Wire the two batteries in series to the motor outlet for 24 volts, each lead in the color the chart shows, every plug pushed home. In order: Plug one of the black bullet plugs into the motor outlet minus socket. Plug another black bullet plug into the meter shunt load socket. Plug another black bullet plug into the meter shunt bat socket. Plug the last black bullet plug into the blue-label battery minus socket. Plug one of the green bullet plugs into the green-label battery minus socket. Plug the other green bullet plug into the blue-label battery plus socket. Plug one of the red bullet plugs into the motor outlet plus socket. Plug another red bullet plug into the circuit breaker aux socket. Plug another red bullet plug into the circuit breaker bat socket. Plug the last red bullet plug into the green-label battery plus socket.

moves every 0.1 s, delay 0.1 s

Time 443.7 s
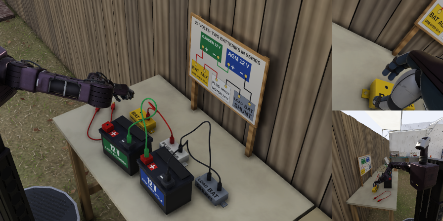C540 R453796627515597519595480524038t513514604i520564605m505565605r491534555l482533550e440732552

R498499506500498500500 B502504491
R497499508500497500500 B502505488
R497500509500497500500 B502506485
R498500510500496500500 B503508483
R497499512500496500500 B504508482
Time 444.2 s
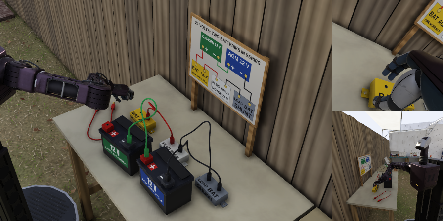C540 R453797626515597519595480523038t513514604i520564605m505565605r491534555l482533550e438733551

R497499513500496499500e502499508 B504509480
R497500514500495500500 B504509478
R497500514500495500500 B504510477
R497500514500495500500 B504510476
R497499514500495500500 B504510476
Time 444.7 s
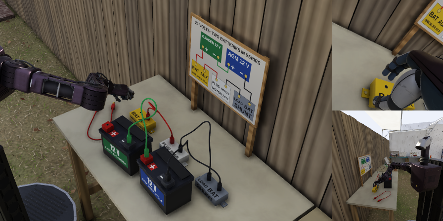C540 R453797626515597519595480524038t513514604i520564605m505565605r491534555l482533550e434733550

R497499514500495500500 B504510476
R497499514500495500500 B504510478
R497500513500496499500 B504509479
R497500512500496500500 B504508480
R498500511500496500500 B503508482
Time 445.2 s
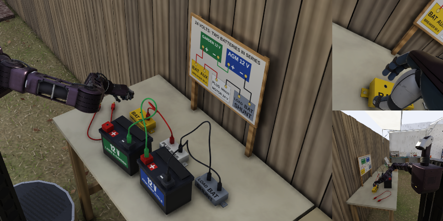C540 R453796626516597519595480523038t513514604i520564605m505565605r491534555l482533550e429734549

R498499509500496500500 B502507485
R498499508 B502506487
R498499506500498500500 B502504490
R499500505 B502503493
R499500503500499500500 B501502496
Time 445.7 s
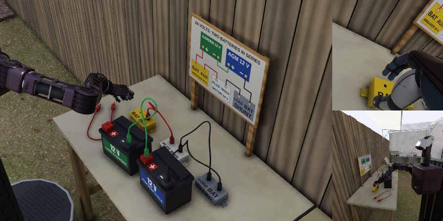C540 R453796626516597519595480523038t513514604i520564605m505565605r491534555l482533550e426735548

R499499505500499500500
R498499506500498500500 B500501497
R498499507 B500502495
R499500507500498500500 B500504491
R499499509500497499500 B501505488
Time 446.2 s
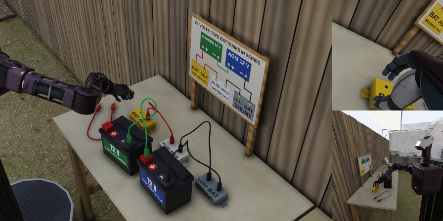C540 R453797627515597519595480524038t513514604i520564605m505565605r491534555l482533550e426736549

R499499510500497499500 B501507485
R499499512500496500500 B501508483
R499500513500496500500 B501509481
R499499514500495500500 B502510479
R500500515500495500500 B502511478
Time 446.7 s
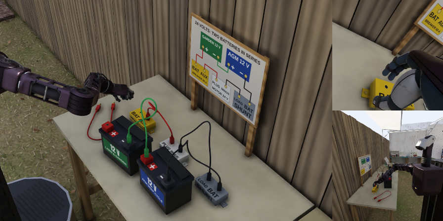C540 R453796627516597519595480524038t513514604i520564605m505565605r491534555l482533550e422736548

R500499517500495500500 B502511477
R498499518501495500500 B502511477
R499499516500495500500 B502511477
R499500516500495500500 B501511477
R499499515500495499500 B501510477
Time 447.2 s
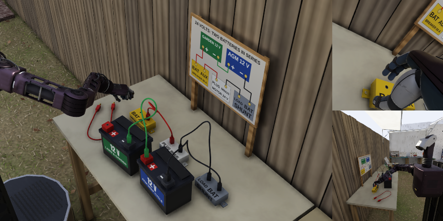C540 R453796627515597519595480524038t513514604i520564605m505565605r491534555l482533550e416738548

R499499514500496499500 B501509478
R499499513500496500500 B502509481
R500500512500496500500 B501508483
R499500512500496500500e503498507 B501507485
R499500509 B501506488
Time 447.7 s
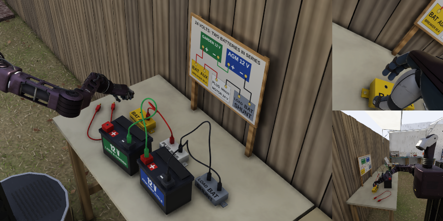C540 R453796627516597519595480524038t513514604i520564605m505565605r491534555l482533550e412739548

R499499506500498500500 B501504491
R499500504 B500503494
R499499503
R499499503 B500501498
R499499504500499500500 B500501496
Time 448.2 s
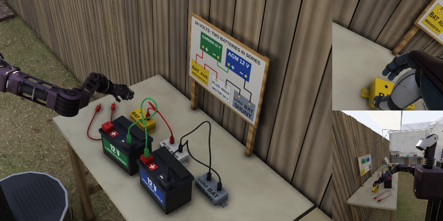C540 R453796627516597519595480524038t513514604i520564605m505565605r491534555l482533550e410738549

R500500506 B500503493
R500499508500498500500 B500505491
R500499510500497500500 B499507488
R501499512500496499500 B499508485
R501499514500496499500 B499509482
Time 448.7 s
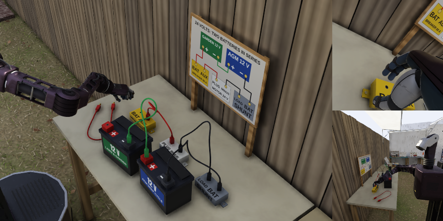C540 R453797627515597519595480524038t513514604i520564605m505565605r491534555l482533550e408738550

R501499515500496500500 B499509480
R501500516500496500500 B499510478
R501499518501495500500 B499511477
R501499518500495500500 B499512477
R501499519500495500500 B499512477
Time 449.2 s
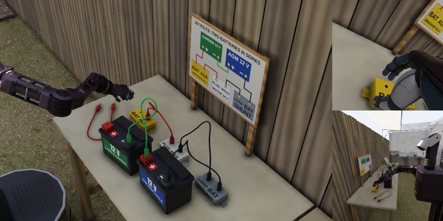C540 R453797627515597519595480524038t513514604i520564605m505565605r491534555l482533550e403739551

R501500518500495500500 B499511477
R502500518500495500500 B499511477
R502499517500495499500 B499511478
R501499516500496499500e504497511 B499510479
R500499515500496500500 B500509482
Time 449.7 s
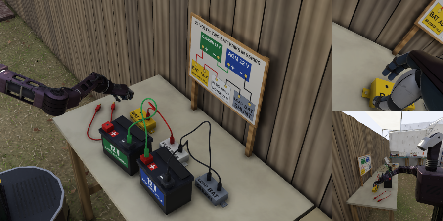C540 R453797627516597519595480524038t513514604i520564605m505565605r491534555l482533550e397740553

R501499512500496500500 B500508484
R501500510500497500500 B499507486
R500499509500498500500 B499505488
R499499507500498500500 B500504492
B500503495
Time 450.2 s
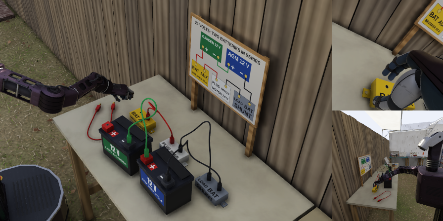C540 R452796627515597519595480523038t513514604i520564605m505565605r491534555l482533550e394739555

R500500503
hold
hold
hold
hold
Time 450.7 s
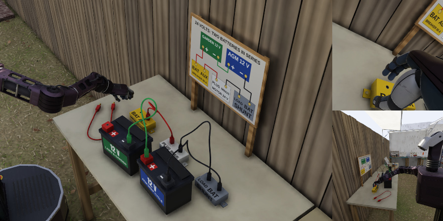C540 R452797627515597519595480524038t513514604i520564605m505565605r491534555l482533550e393739556

R491503502505504503500
R482507504510507506500
R477512504513509508500
R477514505514510508500
R477517505514510508500
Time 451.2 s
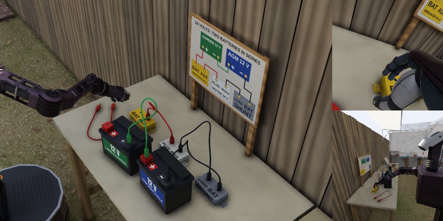C540 R446800629510595530598485513038t513514604i520564605m505565605r491534555l482533550e392742554

R476518506514510508500
R478519505513509507500
R480518505512508507500
R484516503509506506500
R487513503507505504500
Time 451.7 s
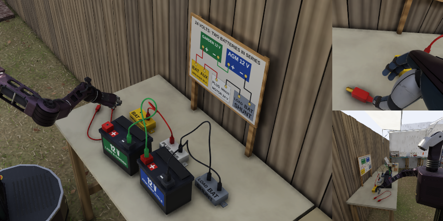C540 R436808632505587549600497496038t513514604i520564605m505565605r491534555l482533550e387751551

R492507502504503502500
R496503502
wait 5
R499500500
R499500499
hold
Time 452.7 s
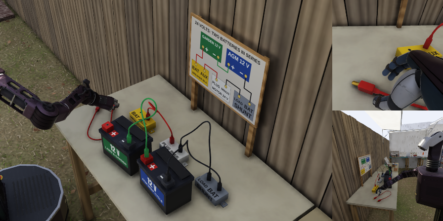C540 R434811632504585553600500492038t513514604i520564605m505565605r491534555l482533550e385755551

R499499500
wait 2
R501503504501499500500t500503500i499499500m500499500e502499503
R502508508502499500500t501515498i499493499m500493499r500500499l501500499
R503514514503498500500t500504500i500498500m500498500r500499500l501500500
R503517516504498500500t501516496i499491498m500492498r500500499l500500499
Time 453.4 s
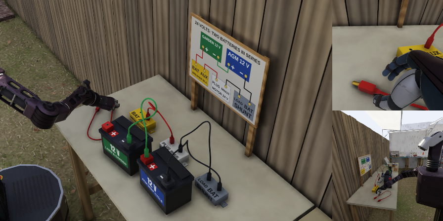C540 R434812633504584554600500493033t513518604i520563605m505563605r491534555l482533550e385755551

R503516516503498499500t499497501i500501501m500501501r500500501l500500501
R502513513502499499500t499495501i500500501m500500501
R500509510i501503501
R500506508
hold
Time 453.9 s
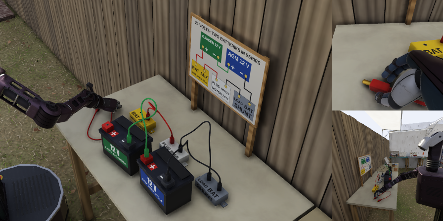C540 R436819640503582557600500496026t513521604i519560606m505560605r491534556l482533550e385760558

hold
hold
Rt500505500i500495500m500495500
hold
Rt500505500i500495500m500495500
Rt500504500i500495500m500495500
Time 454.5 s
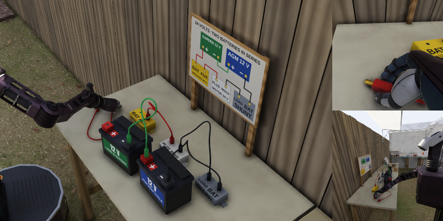C540 R436820641503582557600500495023t512521604i520557605m505557605r491534556l482533550e385761559

Rt500504500i500495500m500495500
Rt500504500i500495500m500495500
Rt500502500i500495500m500494500
Rt501505499i499498499m500497499l500500499
Rt501514496i499494498m500494497r500500498l500500498
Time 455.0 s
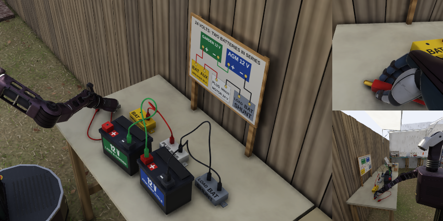C540 R436820641503582557600500495014t512524605i521551606m505551606r491534556l482533550e385761559

Rt503522491i498491496m499492495l501500498
Rt502520493i498492497r500500497l501500498
Rt502515495i499493498m499493497l501501498
Rr500500498l501500498
Rt501514495i499492497r500500498l500500498
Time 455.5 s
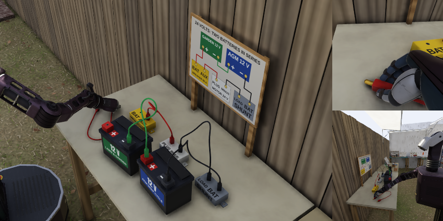C540 R436820641503582557600500495012t513527604i520552605m505551605r491534553l483533547e385761559

Rr500500498l500500498
hold
Ri499493498r500500498l500500498
hold
R499497500
R498483500500498499500r500501498l500501499
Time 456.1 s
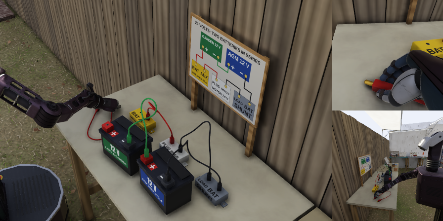C540 R436820641503582557600500495012t512526604i520551605m505551605r492534550l482533545e385761559

R497467499499496497500e507480487
R495456496496491494500
R492456492494487491500t501515495i499492497r500501499l500501499
R491461489492485488500t502517494i498491497m500492496
R491469488491484487500t502520492i498490496m500491495
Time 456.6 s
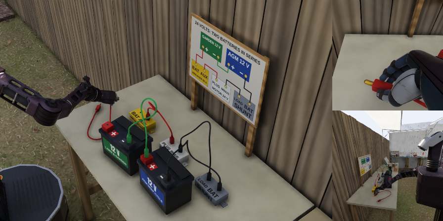C540 R435808640503583555600494503012t512527604i520551605m505551605r492535548l482534543e387752553

R492475488490485487500t502521492m500490495r500501499
R492479487489485488500t502517494i499491497m500492496
R493481485487487489500t501514495i499493497m500493497
R495481483485488491500t502515495m499493497e501473487
R498481482483489494500e503469491
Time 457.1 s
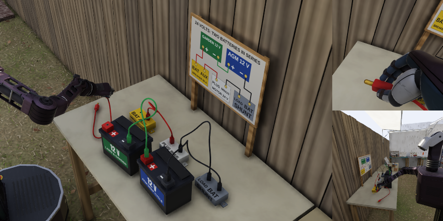C540 R431794632510591540592476532012t512527604i520551605m506551605r492536547l482535543e387742544

R500480481481490496500i499493498
R503481481479492498500t502518494i499492498m500492497
R505483481478494499500t502520493i499490497m500491496
R509486483478495501500t502521492
R512489486478496501500t502520492m499490495
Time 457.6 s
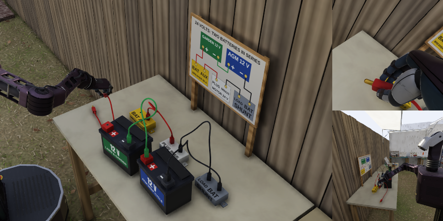C540 R432786622512599512584484552012t512527604i520551605m506552605r492536547l482535543e389729541

R516492489478496500500
R519496492478496498500
R523502497479496495500t502517494i498491497m499491496
R526507501480497492500t501515495i498492498m500492497e513496530
R529510506482498489500t502517494i498491497m500491496e513500535
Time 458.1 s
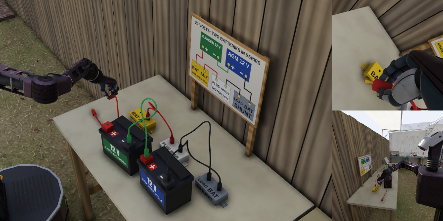C540 R440783615513597478580503560012t512527604i520551605m505551605r492536547l482535543e393722550

R531511510483498486500t502519493i498490497
R531511513484499484500t502520492i498489496m499490495
R530510515484500484500
R529508516484502484500
R527505516484503485500
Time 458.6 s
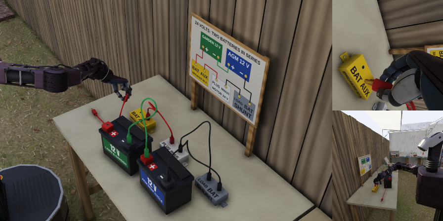C540 R456788618533582452580503560012t513527604i520551605m506551605r492536547l482535543e399724568

R525504516485504486500
R521506514487505488500
R515512512490504491500
R509517508493503494500e493518532
R503514504
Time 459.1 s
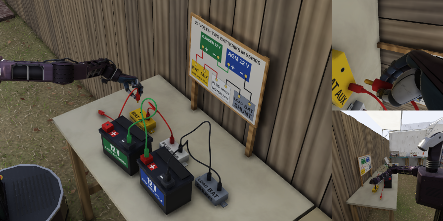C540 R468791624543561433584501554012t513527604i519551605m505551605r492536547l482535543e399732589

R500506502499500498500
Rt501517494i499491497m499492497
Rt500513495i499492497m499494497
hold
hold
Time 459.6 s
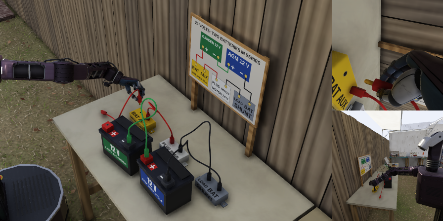C540 R470794625544557431584500554012t513527604i520551605m505551605r492536547l482535543e397735594

Ri499493498m500494498
R499502500
R500506500
R500513500
R501519499
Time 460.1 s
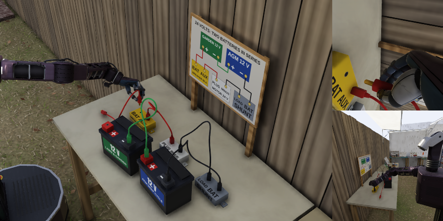C540 R470795625544557431584500554012t512526604i520551605m505551605r492536547l482535543e397736594

R500521499
R500518499
R499513501
R499509501
R499507501
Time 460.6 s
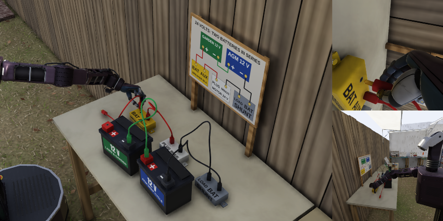C540 R470804625544557431584500554012t512526604i520551605m505551605r492536547l482535543e395743597

R499506500
R499505500
hold
hold
Rt501516495i499491497m500492497
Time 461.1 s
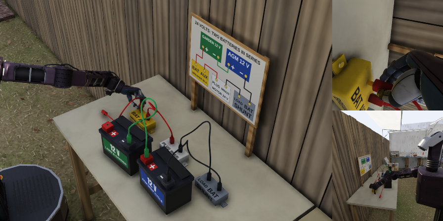C540 R471807625544557431584500554012t512526604i520551605m505551605r492536547l482535543e394745599

Rt501518494i499490496m500491496
Rt502524491i498487495m500488495
R498502499t504532484i497483493m499484492
R497505498t505533483i497483492m499484491
R497508497t505534482i497482492m499483491
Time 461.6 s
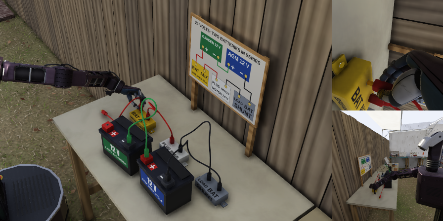C540 R471807625544557431584500554011t511527604i520551605m505551605r492536547l482535543e394745599

R497510497i497481492
R498510498
R498510498i501480491
R499511497i503479490
R499512497
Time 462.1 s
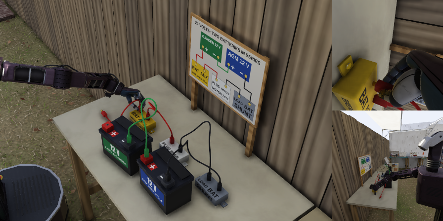C540 R470809625545557431584499554011t509528603i514551605m503551605r492536547l482535543e393747600

Rt508534482i500481492m501482491
R499508498
R498503499
R499500499
R499499498
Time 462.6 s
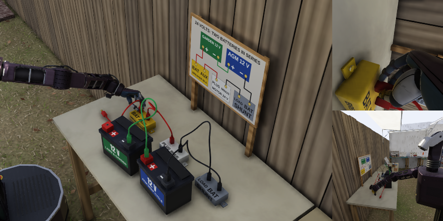C540 R470811625545557431584499554010t508527604i522550605m501551605r492536547l482535543e392749601

hold
Ri494484493m503481490
hold
hold
hold
